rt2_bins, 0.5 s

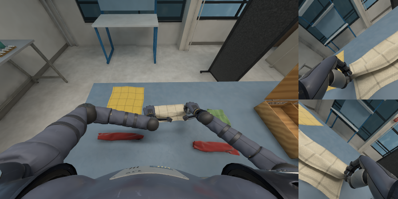R 494 -278 52, 22 2 -98, 97 10 22, 0, tips 15 42 122, 22 55 125, 4 55 124, -13 51 122, -28 53 109. L 467 -16 53, 22 2 -98, -97 -10 -22, 0, tips 16 -42 123, 20 -56 125, 4 -55 124, -12 -51 122, -28 -52 109. Base. Head 0 54. Camera 123 0 714, 58 0 -81, 0 -100 0

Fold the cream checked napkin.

0 109 126 105 129 124 130 255 128 128 128 128 128 128 128 128 128 128 128 128 128 128 128 105 126 106 128 123 130 255 128 128 128 128 128 128 128 128 128 128 128 128 128 128 128 128 128 128 128 128
